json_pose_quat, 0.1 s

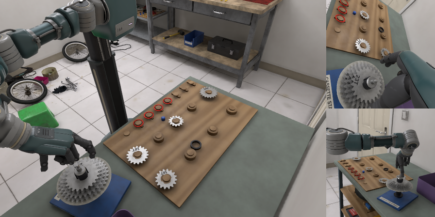R 415 -594 187, 3 -4 -100, 56 83 -1, 96, tips 16 -12 123, 24 106 124, 6 107 125, -10 40 70, -21 38 65. Base. Camera 815 -719 653, -42 61 -67, 84 55 -4
{"arm": {"position": [0.415, -0.594, 0.187], "rotation": [0.021, 0.294, 0.955, -0.013], "gripper": 0.096, "thumb": [0.016, -0.012, 0.123], "index": [0.024, 0.106, 0.124], "middle": [0.006, 0.107, 0.125], "ring": [-0.010, 0.040, 0.070], "little": [-0.021, 0.038, 0.065]}, "base": [0.000, 0.000, 0.000]}

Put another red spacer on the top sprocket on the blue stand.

{"arm": {"middle": [0.006, 0.106, 0.125], "ring": [-0.010, 0.041, 0.066], "little": [-0.021, 0.038, 0.060]}}
